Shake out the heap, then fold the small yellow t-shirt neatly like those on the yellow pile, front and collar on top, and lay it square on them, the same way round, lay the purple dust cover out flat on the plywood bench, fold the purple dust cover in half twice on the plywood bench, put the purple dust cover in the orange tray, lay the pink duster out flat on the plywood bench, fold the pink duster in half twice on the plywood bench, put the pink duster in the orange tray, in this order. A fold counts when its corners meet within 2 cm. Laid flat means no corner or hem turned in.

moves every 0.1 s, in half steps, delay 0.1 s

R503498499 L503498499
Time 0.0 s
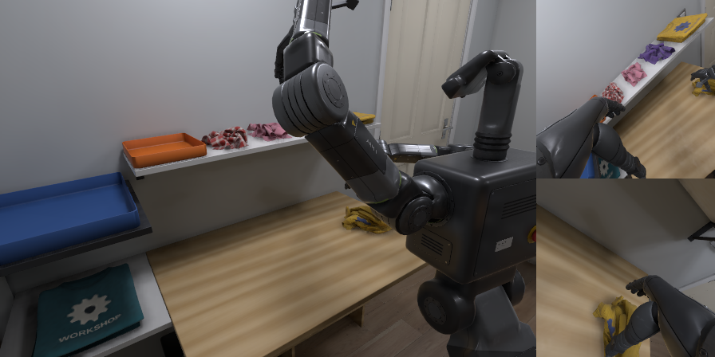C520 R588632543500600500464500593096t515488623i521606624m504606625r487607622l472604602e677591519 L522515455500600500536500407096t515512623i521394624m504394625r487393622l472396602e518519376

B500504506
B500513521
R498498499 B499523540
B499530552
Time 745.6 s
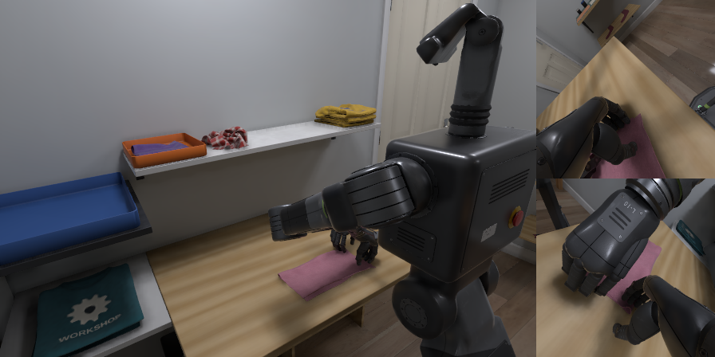C520 R574678511510599507424512437044t515517625i521576625m504576625r487577622l472578609e653604498 L583678485485599497415485449034t515477624i521428626m504428625r487428622l473426609e509604431

R496500507
R497500505 Li500498500
hold
Ri500501500
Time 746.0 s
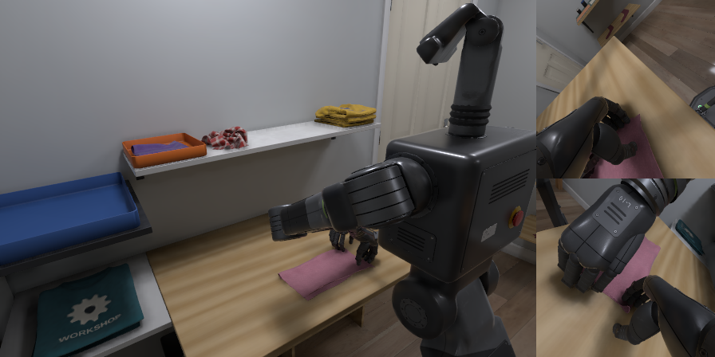C520 R573678513510599507424512437044t515517625i521576625m504576625r487577622l472578609e651604499 L583678485484599498415485449034t515477624i521428625m504428625r487428622l473426609e509604431

L500504496i501499501
hold
L499502495
R496498502
R494500506
R493500507m499500500
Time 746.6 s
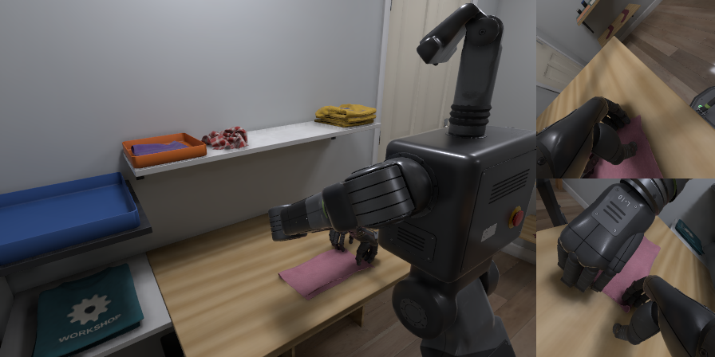C520 R573678513510599507424512437045t515517625i521576625m504577625r487577622l472578609e651604499 L583678486485599498415486449034t515477624i521429626m504428625r487428622l473426609e509604431

R494498506
R496500507
R494500506
R494498506m500499500
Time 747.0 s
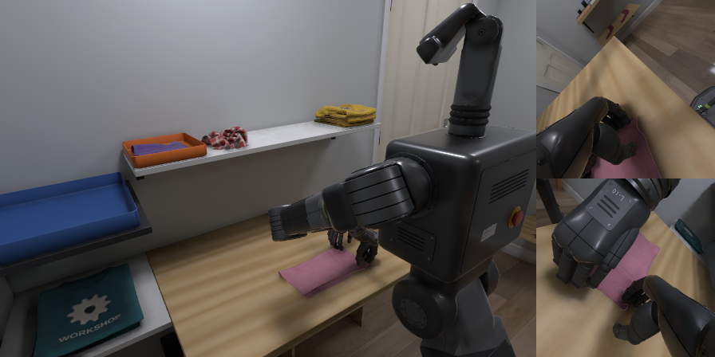C520 R572678515510599507424512437045t515517625i521576625m504577625r487577622l472578609e649604499 L583678486485599498415486449034t515477624i521428626m504428625r487428622l473426609e509604431

R494500506
R494500506
Li500499500
R499500502
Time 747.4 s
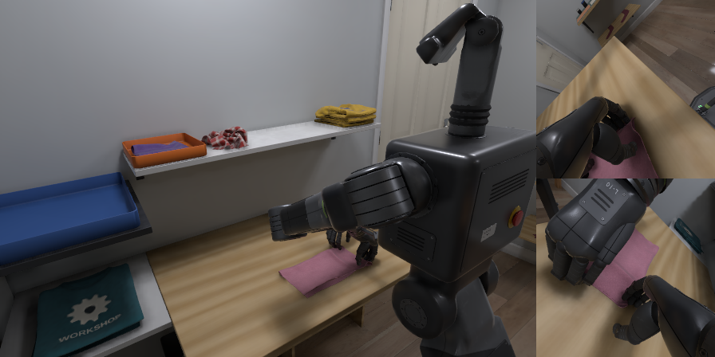C520 R571678516510599507424512437044t515517625i521576625m504576625r487577622l472578609e648604499 L583678486485599498415486449034t515477624i521428626m504428625r487428622l473426609e509604431

hold
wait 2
R499496497 L499500495
R499490497m501500501 L500496496
R498486496 L503490499
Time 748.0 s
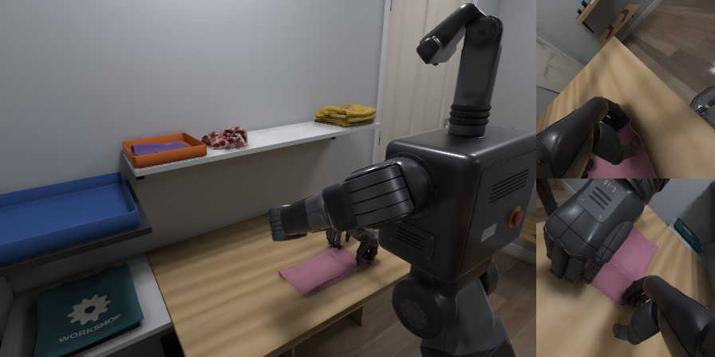C520 R570678517510599507424512437044t515517625i521577625m504576625r487577622l472578609e647604499 L583678485484599498415485449034t515477624i521428625m504428625r487428622l473426609e509604431

R496482495i500499500 L505484503
R494478491m500500499 L509482505i500501500
R493478489 L509482505
R494482487 L507486504
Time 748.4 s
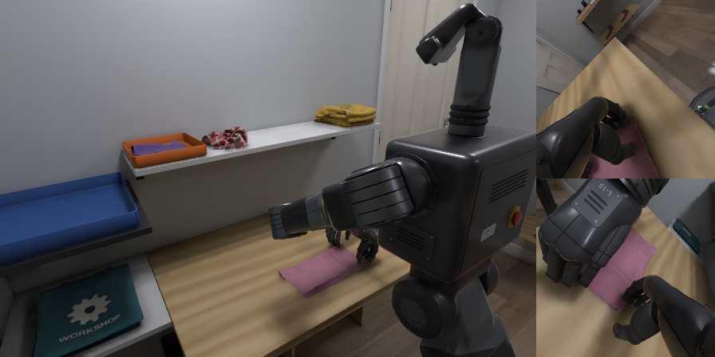C520 R570675516510599507423512437044t515517625i521576625m505576626r487577622l472578609e648603500 L584676486484599497415485449034t515477624i521428626m504428625r487428622l473426609e510603432

R494488487 L502490504
hold
hold
L499498497
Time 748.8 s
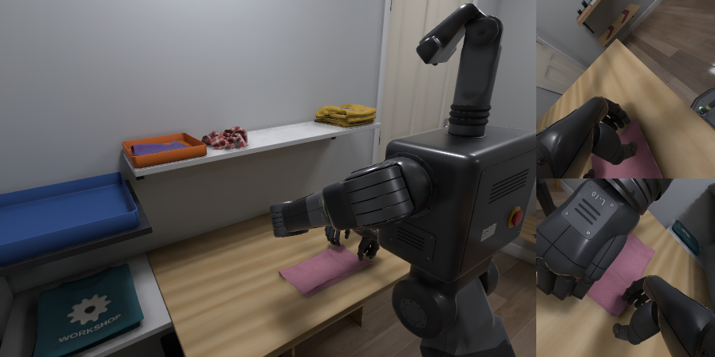C520 R569673515510599507423512437044t515517625i521576625m504576625r487577622l472578609e648602500 L585674487484599497415485449034t515477624i521429626m504428625r487428622l473426609e511603433

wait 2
R499500495497506505500 L498500499500496496500
R500504493491510511500 L499502502502494489500
R502508492484516514500 L498504503503490483500
R502510492481518516500 L499506506505488480500
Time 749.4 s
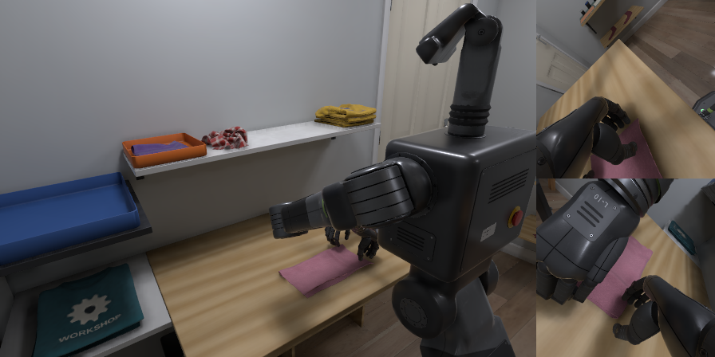C520 R569674514507600504421508439044t515517625i521576625m504576625r487577622l472578609e650603499 L585675488487599497416488447034t515477624i521429626m504428625r487428622l473426609e510604432

R502508492484516514500 L497506505506490483500
R501504494488512512500 L498504503506492487500
L500500500502496492500
R499500497
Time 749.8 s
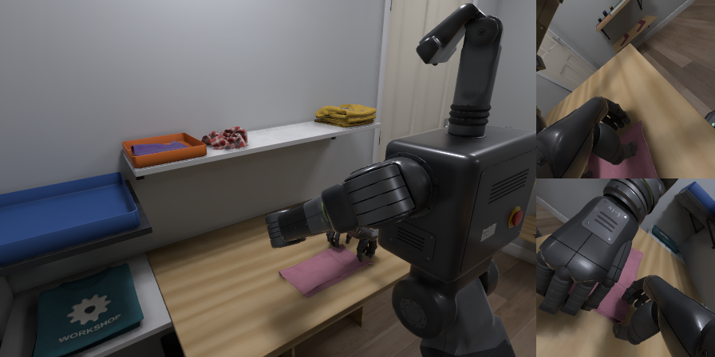C520 R569676512497600493415493448044t515517625i521576625m504576625r487577622l472578609e654607496 L585676489499600500419500442034t515477624i521429626m504428625r487428622l473426609e508607427

hold
hold
hold
R499502497 L499502497
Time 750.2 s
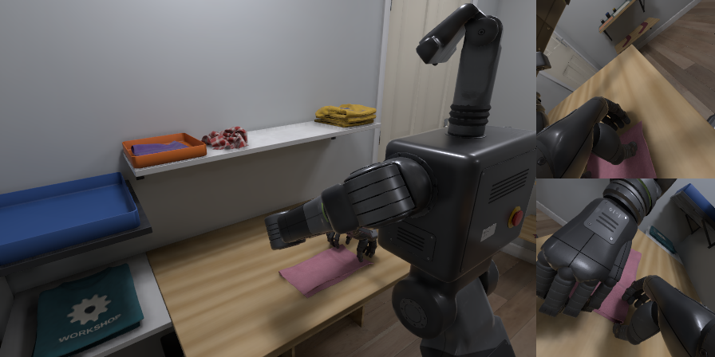C520 R569676512496600492414492449044t515517625i521576625m504576625r487577622l472578609e654607496 L585676489501600500419501441034t515477624i521429626m504428625r487428622l473426609e507608427

R499510497 L499510497
R499518497 L501516498
R499520497 L501518498
R499518497 L501516498
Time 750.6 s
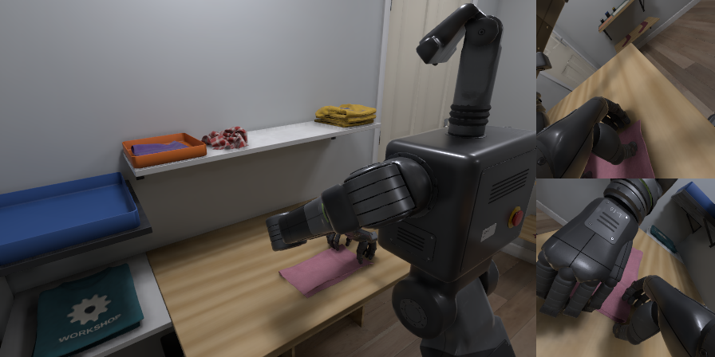C520 R569679512496600492414492449044t515517625i521576625m504576625r487577622l472578609e653608495 L585679489501600500419501441034t515477624i521429626m504428625r487428622l473426609e508608427

R501514498 L499512497
R502512497
R502508497t499501500 L497510498
L498508499
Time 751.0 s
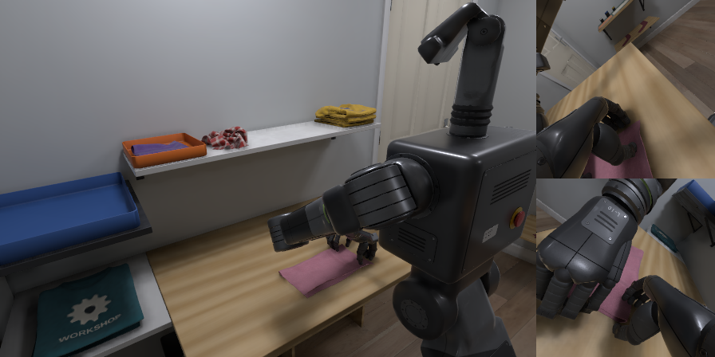C520 R568679512496600493414493449044t515517624i521576625m504576625r487577622l472578609e652609495 L585679489500600500419500441035t514478624i521429626m504428625r487428622l473426609e509609427

R501506498 L498506499t501499501
hold
L498506496
Rt500502500i500499500r500495500l500496500 Lt500498500i500502500r500504500l500503500
R498506496t500507499i500496500m500499500r500494500l500495500 L496504495t500493499i500504499m500502500r500507500l500506500
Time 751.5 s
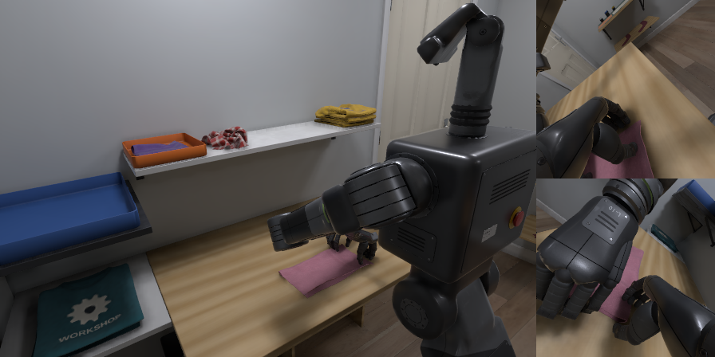C520 R569679512496600492414493449044t515517624i521576625m504576625r487577622l472578609e652609495 L585679490500600500419500441034t515478625i521429626m504428625r487428622l473427609e509609427

R496504495498500503500t500512498i500494499m500497500l500495500 L494504494t500497500i500503500r500502500l500501500
R494504494t501518497i500492499m500496500 L494504494t500497499m500501500r500503500l500504500
R493504493497500505500t501514498m500496500r500498500l500498500 L494504494t501493499i500503500m500501500r500502500
R493502493t501512498i500493499m500495499r500496500l500496500 L494504494t500497500m500504500r500502500l500502500
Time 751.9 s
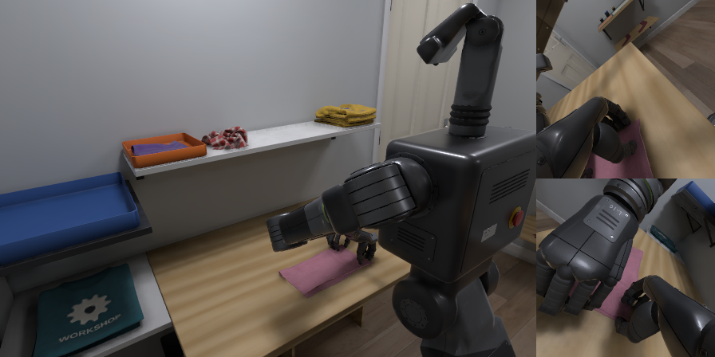C520 R568680512495600492414492449026t516530622i521569625m504573625r487571621l472573609e652609495 L585679489500600500419500441029t515475624i521432625m504430625r487433622l473431609e508609426

R495502492498500503500t500508498i500494499m500494499r500495500l500495500 L494504494t500497500i500504500m500505500r500502500l500502500
R495502492498500503500t500507498i500494499m500495499r500495500l500495500 L494504494t500497500m500505500
R496502495498500503500t500505499m500496500r500496500l500496500 Li500501500m501500500r500504500l500504500
R499502497i500497500m500496500r500497500l500497500 L496506495t501491498i500505498m500501499r500504500l500504500
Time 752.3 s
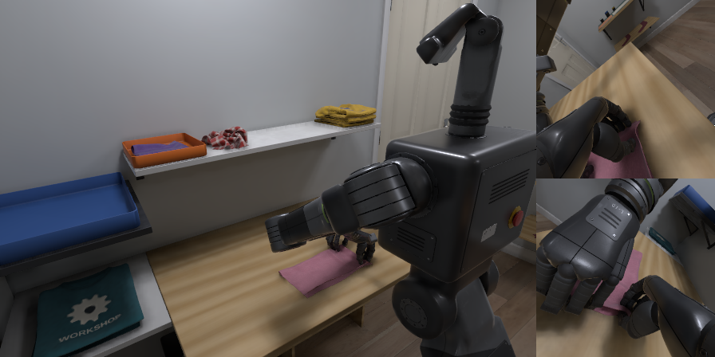C520 R567680511493599490415488449010t517540620i521562623m504567624r487565621l472568609e651610494 L584679489501600500419500441021t515471624i521436626m504435625r487436622l473434609e508609426

R501504498i500497500r500497500l500497500 Lt501485496i500508498m500503499r500504500l500504500
Rt499499501i500499500r500497500l500497500 Lt501485496i500508498m500504499
Rt499496502i500500501m500499501r500497500l500497500
Rt499494502i500502501 Li499504499m500502499r500502500l500502500
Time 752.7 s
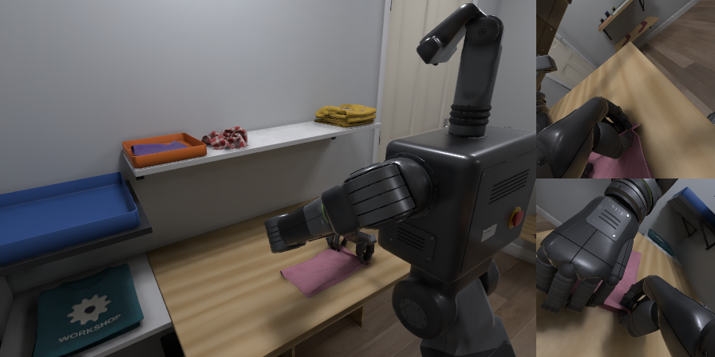C520 R566680511492599489415487449006t517541621i521559623m504564624r487562622l472564609e651611494 L583680488501600500419501441005t515460621i521442624m504438624r487440622l473438609e507609426

Rt499493502l500498500 Lt501498500i500502500m500501500
R503504499t499493503r500498500 Lt500501501i500501501r500502500l500502500
Rt499493503i500502501 L499502497t500503501i500500501m500500501r500502500
Ri500502501r500499500 Lr500502500l500502500
Rr500499500l500499500 Lt500503501r500502500
Rl500498500 Lt500503501i500499500
R503506499500500500500t499496501i500498499m500498500 L498504496502500497500t501499500i500501500m500501500
R501504498499500502500t499498501i500497499 L496504495504500493500t501493498i500503499m500503499
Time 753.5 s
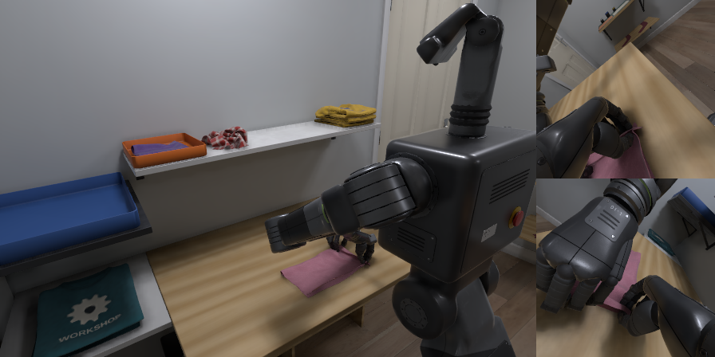C520 R566680511492599489415487449008t516539622i521562625m504564625r487558622l472560609e651611494 L584680488501600500419501441006t515462622i521443624m504438625r487444622l473442609e508609426

R499504497498500503500t499503500i500495499m500497500 L494504494508500491500t502489497i500506498m500504499
R498504496497500505500t500508497i500494498m500496499 L495504492509500489500l500501500
R498504496497500505500t500508497i500494498r500499500 L495502492506500490500t501491497m500503499r500501500
R496502495497500505500t500508497i500494498m500497499r500498500l500499500 Lt501491497i499506498m500503499r500502500
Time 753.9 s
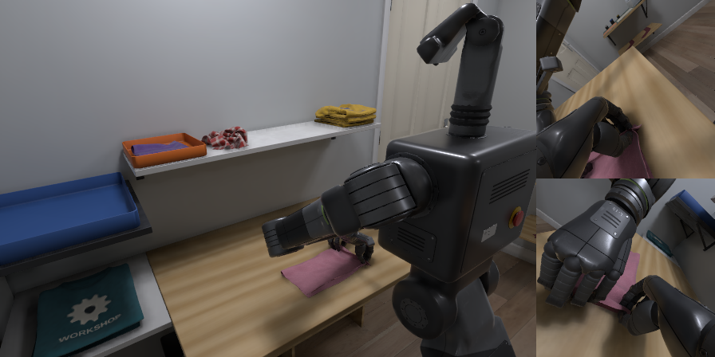C520 R566680511489599488415485450003t516541622i521558624m504561624r487558621l472559609e651611493 L583680488507600505419509441001t515459622i521443624m504441624r487444622l473442609e505611422

R496502495497502505500 L498504496501500498500i499507498l500501500
R498502496497502505500 Lm500503499
R498502496498500503500m500498500l500499500 Ll500501500
Li500508498m500503499r500501499l500501500
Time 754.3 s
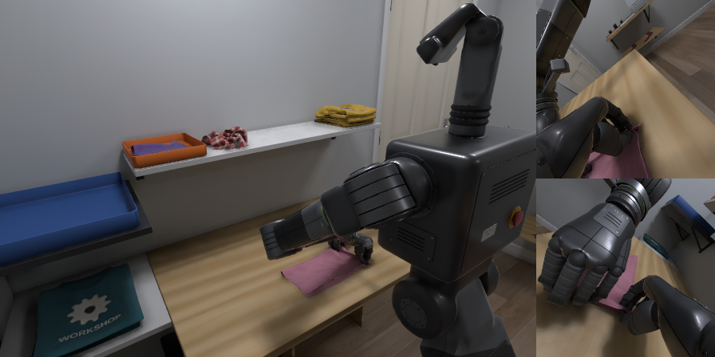C520 R565680510486598486415480451001t517542621i521558624m504559624r487556621l472559609e651612492 L583679488510599507420512441001t515458622i520443625m504441624r487445622l472443609e504611421

hold
Rr500499500 Lt502491496m500503499r500501500l500501500
Lt501490496i500508497m500504499r500502500
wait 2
R498494496 L496498495l500501500
R498486496 L497488493
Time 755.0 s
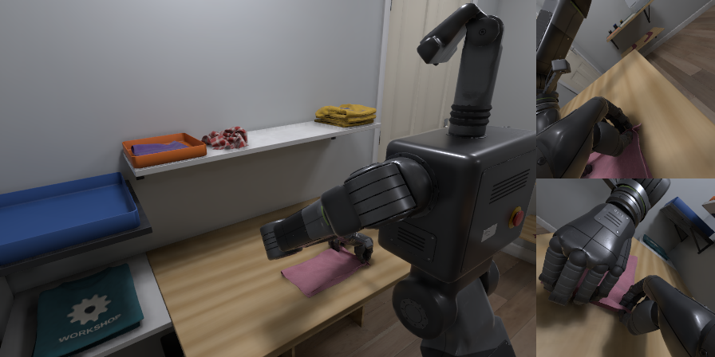C520 R565680510485598485416479450000t517542621i521558624m504558624r487555621l472558609e651612492 L583679488510599507420512441000t515458622i521444625m504443624r487447622l472445609e504611421

R495474497t500508497m500498499l500499500 L494476494
R493464496 L494466494i499508497
R491460495 L493462493
R491462492 L492462490
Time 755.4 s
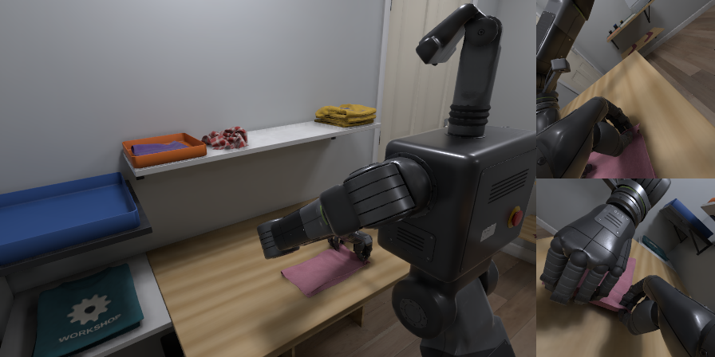C520 R564676510485598485416479450000t517543621i521558624m504558624r487555621l472557609e653611493 L582676488509599506420511441000t515458622i521444625m504443624r487447622l472446609e502610421

R491468492 L491468492
R491476495 L493476493
R495486497i499494499
hold
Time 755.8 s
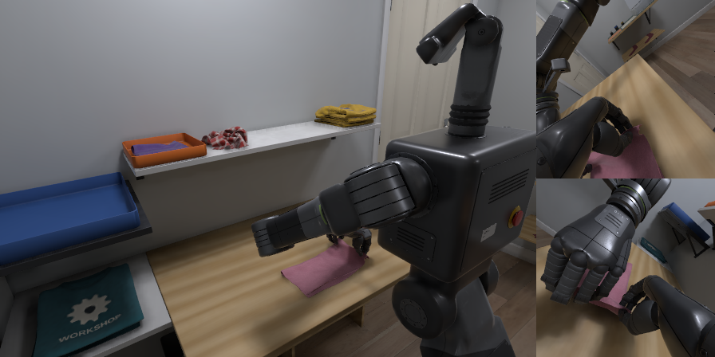C520 R563670509485598485416480450000t517543621i521558624m504558624r487555621l472557609e654609494 L580670487509599506420511441000t515458622i521444625m504443624r487447622l472446609e499607420

Ri499493498m500498500
Rr500499500l500499500
Rt500509497
Ri500493498m500498499
R498494496r500499500 L499494495
R491488492501500498500 L492488490
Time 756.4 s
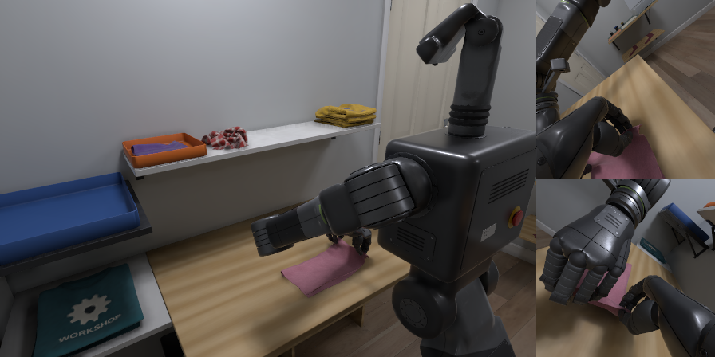C520 R563669509485598485416479450000t516543622i521557625m504557624r487554621l472556609e654609495 L580669487509599506420511441000t515458622i521444625m504443624r487447622l472446609e499607420

R484480488504500498500i500492497m500497499l500499500 L482480487503500499500
R474472482505500496500 L474474482
R470468480504500493500 L469470479502500497500
R466470479504500493500 L466470479
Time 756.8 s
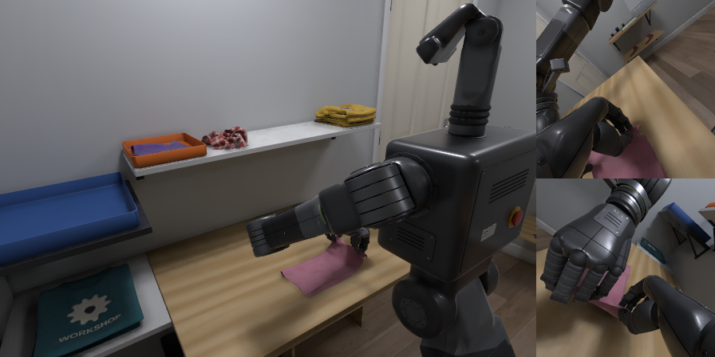C520 R560666507487598487415482450000t517543622i521557625m504556624r487554621l472555609e653608495 L577666484510599507420512442000t515458622i521444625m504443624r487447622l472446609e495606418

R467472477504500493500 L466474479502500497500
R465472476504500493500 L465476476
R465474476504500493500e473484514 L466476475501502498500
R465474476505500491500 L463476475502502497500
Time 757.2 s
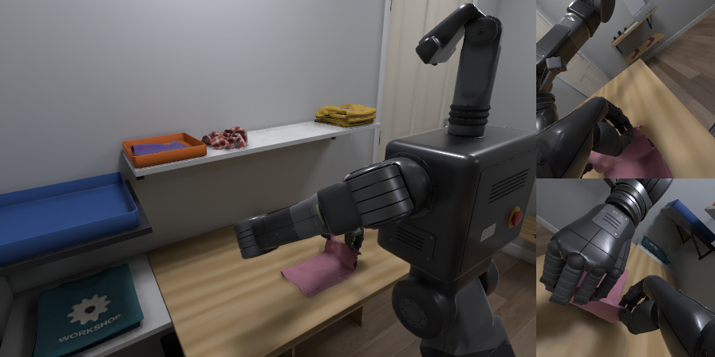C520 R553661503492599489415488450000t517543622i521557625m504556624r487554621l472555609e648606498 L571661480512599509420515442000t515458622i521444625m504443624r487447622l472446609e488603412

R465478476505500491500 L463478475502500497500
R463484475505500491500t500510496 L462486474
R462492474504500493500 L462492474504500498500e471480466
R462498474505500491500 L460498473
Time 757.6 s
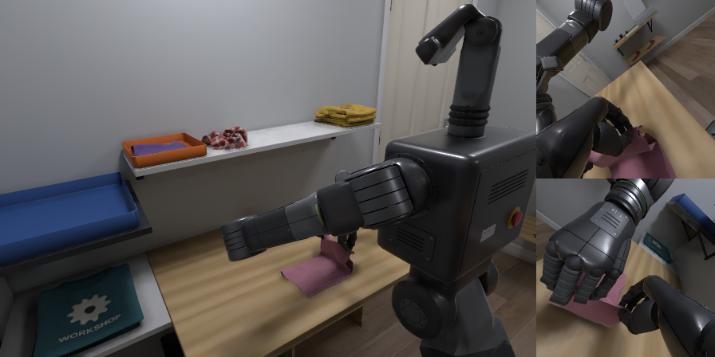C520 R546657498498600493414494449000t517543622i521557625m504556624r487554621l472555609e641603500 L563657476513599510420517442000t515458622i521444625m504443624r487447622l472446609e482599405

R462500474505500491500 L460502473502500497500
R462502474505500491500 L460504473
R462504474505500491500r500499500 L460506473502500497500
R463508475505500491500 L463508475
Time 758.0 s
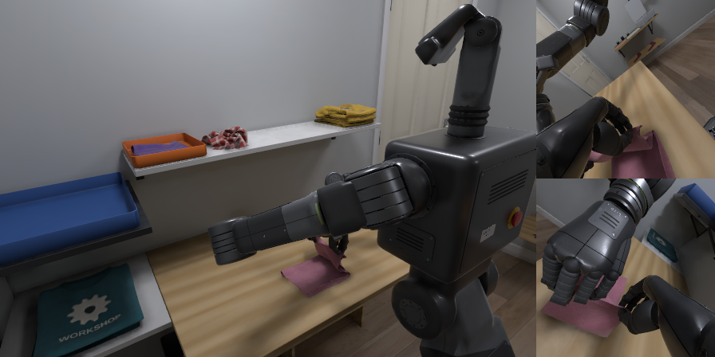C520 R538657493504600496414501449000t517543622i521557625m504556624r487554621l472555609e632603500 L554657471516598512421519442000t515458622i521444625m504443624r487447622l472446609e476596397

R465514476505500491500 L465514476501500498500
R467520477506500494500 L467520477502500497500
R470524480506500494500 L467526477
R472528481504500493500 L469530479501500498500
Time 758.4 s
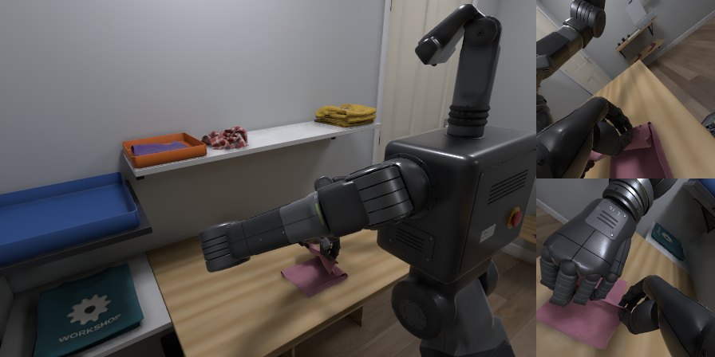C520 R531660489510600500414508449000t517543622i521557625m504556624r487553621l472555609e622603497 L547660466518598513421522443000t515458622i521444625m504443624r487447622l472446609e473594389

R474528482504500493500 L474532482501500498500
R475532483506500494500 L475534483502500497500
R481532486506500494500 L479532485
R487526490503500495500 L486526489
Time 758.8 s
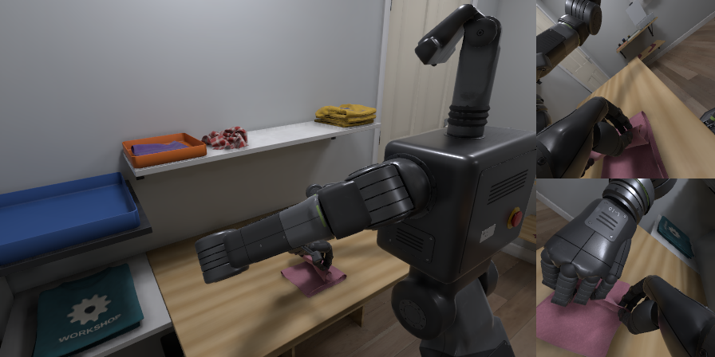C520 R525667485515599503415514450000t517543622i521557625m504556624r487553621l472555609e613604493 L541667462520597514421524443000t515458622i521444625m504443624r487447622l472446609e473596383

R493518493 L493518493
hold
hold
hold
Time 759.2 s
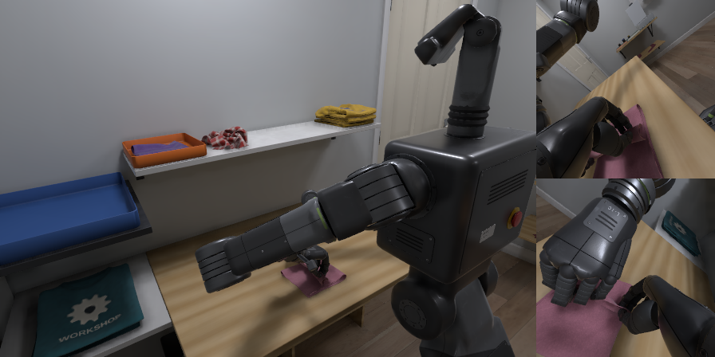C520 R523671484517598504415517450000t517543622i521557625m504556624r487553621l472555609e609605491 L538671461520597515422525443000t515458622i521444625m504443624r487447622l472446609e474599381

hold
hold
R504498500 L504498500
R506498501 L506498501
hold
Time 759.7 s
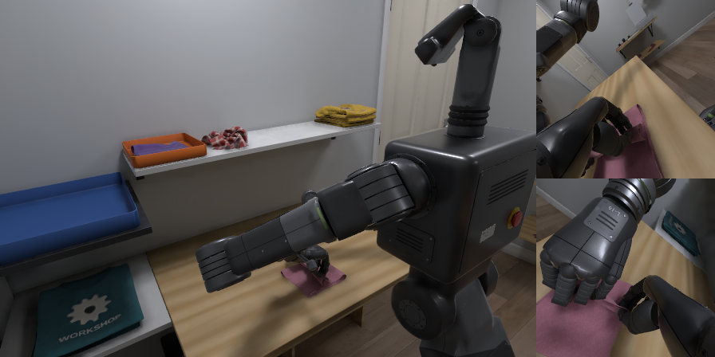C520 R523671484517598504415517450000t517543622i521557625m504556624r487553621l472555609e609605491 L538671461520597515422525443000t515458622i521444625m504443624r487447622l472446609e474599381

hold
hold
hold
R498500496502500497500 L499500497502500497500
R494502494503500495500 L494502494505500496500
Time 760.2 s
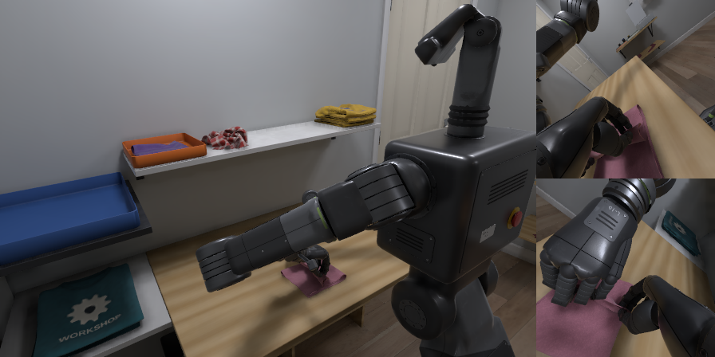C520 R523671484517598504415517450000t517543622i521557625m504556624r487553621l472555609e610605491 L539671461520597515422525443000t515458622i521444625m504443624r487447622l472446609e474599381

R489506491504500493500 L489506491506500494500
R487506490505500491500 L487508490507500493500
R485508491506500490500 L487510490505500491500
R485508491506500490500 L487510490505500491500
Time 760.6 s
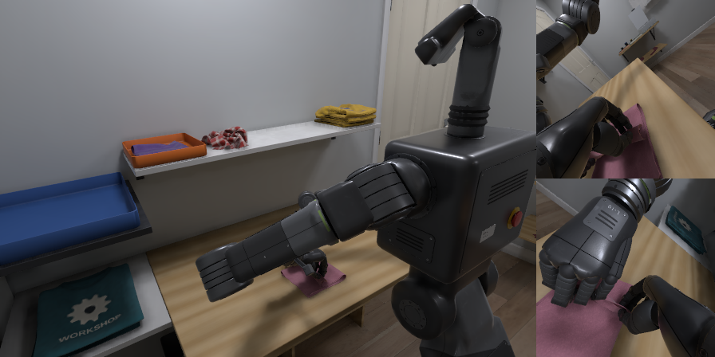C520 R521672483522597507416523451000t517543622i521557625m504556624r487553621l472555609e605604489 L537672460524595518423530444000t515458622i521444625m504443624r487447622l472446609e475601376

R486510489506500490500 L486510489505500491500
R487508490507500493500 L488510488507500493500
R491506492506500494500 L489508491506500494500
R496502495503500495500 L494506494503500495500
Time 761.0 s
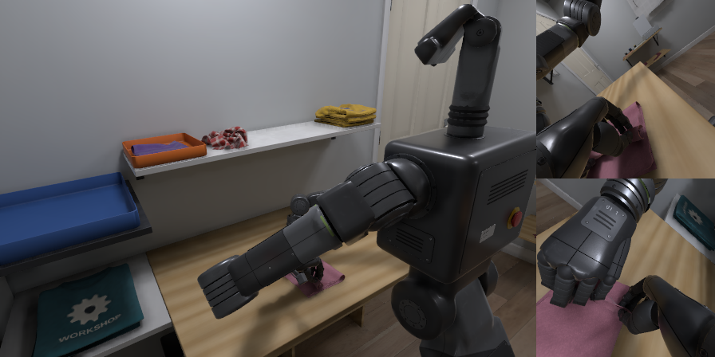C520 R518675481529595511418531452000t517543622i521557625m504556624r487553621l472555609e597603485 L534674458530593522425537446000t515458622i521444625m504443624r487447622l472446609e477605371

Rm500498500
R501498498
L502498501
hold
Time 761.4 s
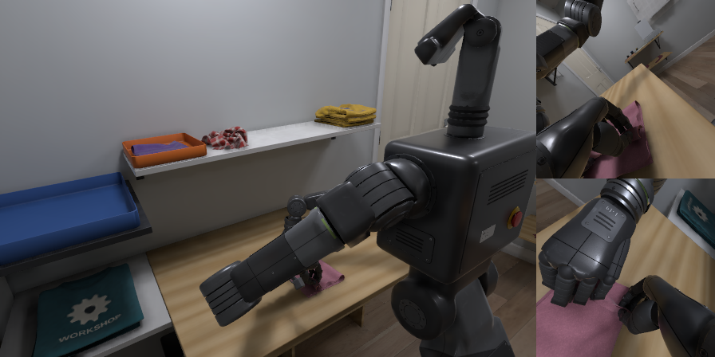C520 R517675480531594512419533452000t517543622i522557625m504556624r487553621l472555609e595602483 L533675457532592523426540446000t515458622i521444625m504443625r487447622l472446609e479607369

hold
R499498497495500509500t500508497i499493498r500501500e511500509 L499498497495500509500t501491497i500507497m501502499l500499500e487480511
R497498498491502518500t499501500i499497499m500501500r500504500l500504500e525502517 L498498496490500517500t501498500i500502499m501500500r500496500l500496500e475462525
R498496499487502525500t498489502i500506500m500508501r500511500l500508500 L498496496484500523500t500510502i500493500m500493500r500489500l500492500
R499494497483502527500t498491502i500504500m500505501r500507500l500506500 L500494496480500525500t500509502i500495500m500496500r500492500l500492500
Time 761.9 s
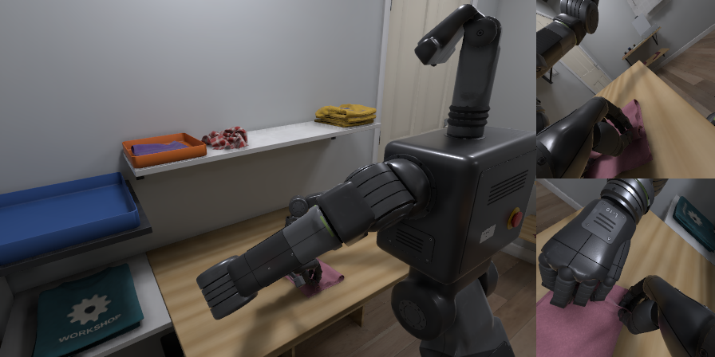C520 R516675480526596509417527452000t517542622i521557625m504556624r487554621l472556609e597602485 L532676457527594520424534445000t515458622i521444625m504443625r487446622l472444609e476603372

R499494497482502529500t498485502i500510501m500509501r500510500l499510500 L500492496481500528500t500515502i500490501m500491501r501491500l500490500
R499492497483502532500t500494501i500503501m500502500r500503500l500504500 L499490497481500528500t500506501i500497501m500498501r500497500l500495500
R499492497483502532500t500492500i500507500m500506500r500507500l501508500 L498490496479500527500t500508500i500493500m500493500r500493500l500492500
R499492497482502529500t500499500i500501500m500501500r500501500l501502500 L498490496479500527500t500501500i500499500m500499500r500498500l500498500
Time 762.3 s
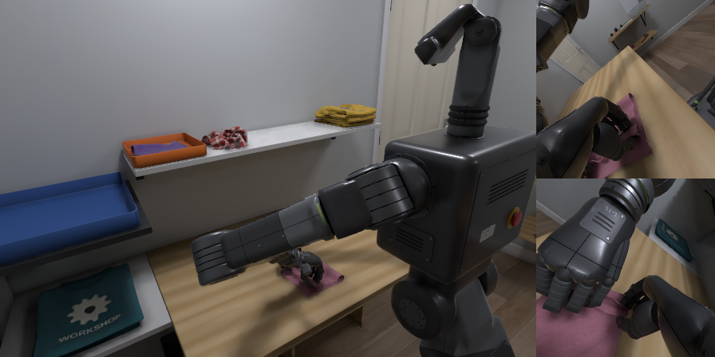C520 R515675479506600498413504451021t515529624i521565626m504565625r487565621l472566609e607608487 L531675456509599507419511442021t515471624i521435625m504435625r488436622l472434609e472593382

R498492499484502526500t500494500i500506500m500506500r500506500l500507500 L498492496482500526500t500506500i500493500m500493500r500493500l500493500
R498492499488502523500t500498500i500501500m500502500r500502500l500502500 L498492496484500523500t500502500i500498500m500498500r500498500l500498500
R498492499491500518500t500493500i500507500m500507500r500507500l500507500 L499492497487500518500t500507500i500493500m500493500r500493500l500493500
R499494497492500514500t500489500i500510500m500510500r500511500l500510500 L499492497492500514500t500511500i500490500m500490500r500489500l500490500
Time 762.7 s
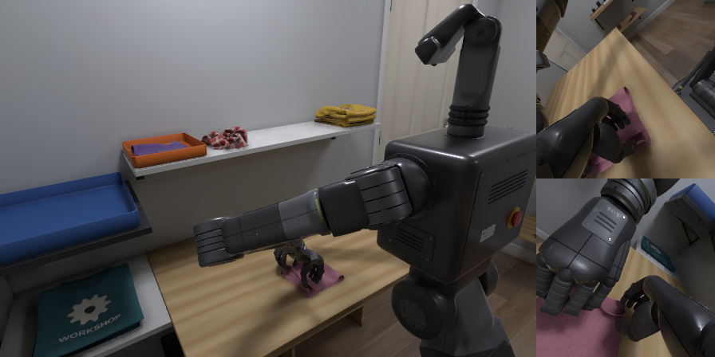C520 R513673478487598487414482453030t515525624i521569626m504569625r487569621l472572610e613614486 L529674455491599494419489442031t515476624i521430625m504430625r487430622l472428610e471590389

R499494497495500509500t500488500i500512500m500511500r500512500l500512500 L501494498495500509500t500511500i500489500m500489500r500489500l501491500
Rm500508500r500508500 Lm500493500l500493500
hold
hold
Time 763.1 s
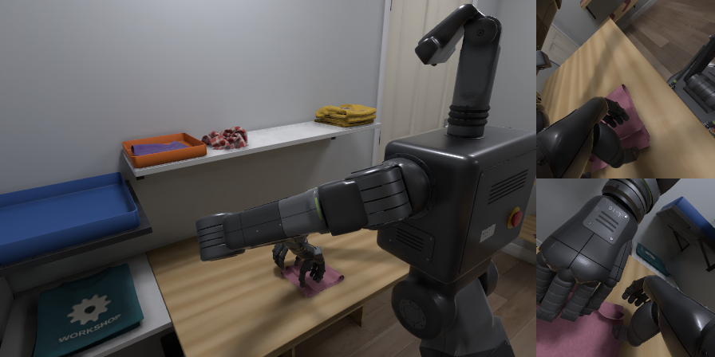C520 R512672478480597483415475454052t515513624i521580626m504580625r487581622l472583610e615616484 L528673454485598489420481443052t515486624i521419625m504419625r487419622l473418610e472589392

hold
hold
R503502499 L499502497
R501506498 L497506493
R499508495 L492508490
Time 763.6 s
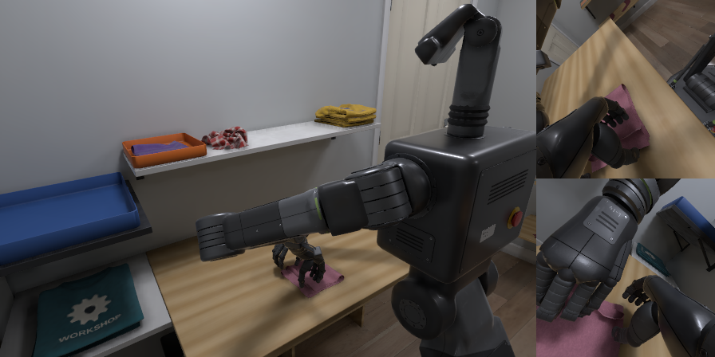C520 R513673478481597483415475454055t515512624i521581626m504581625r487582622l472584610e615616484 L528673454485598489420481443054t515487624i521419625m504419625r487418622l472416610e472589392

R495506492 L488508488
R490504489 L488506488
R486502489 L489504487
R482500487 L488500488
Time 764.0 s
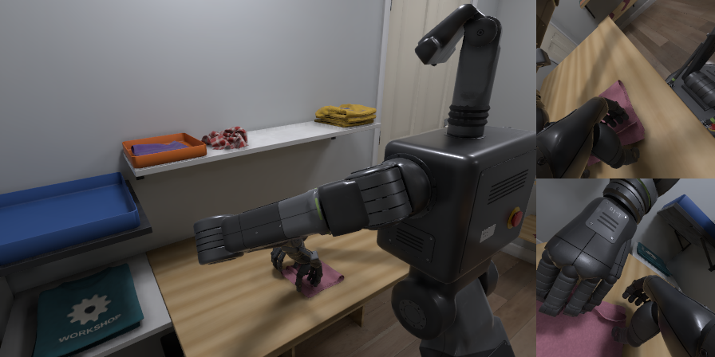C520 R511675476480597483415475454055t515512624i521581626m504581625r487582622l472584610e613616483 L525675452485598489420481443054t515487624i521419625m504419625r487418622l472416610e471589389

R482500487 L488500488
R482498487 L487498490
R482498487e480492495 L487500490
R482498487 L487498490
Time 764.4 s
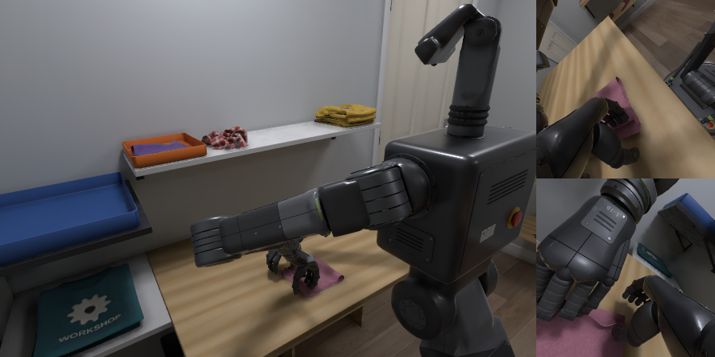C520 R507675474481597483415475454055t515512624i521581626m504581625r487582622l472584610e609616481 L522676449485598489420481443054t515487624i521419625m504419625r487418622l472416610e470589386

R482498487 L487498490
R487500490 L491498492
R493498493 L493498496
R498498496
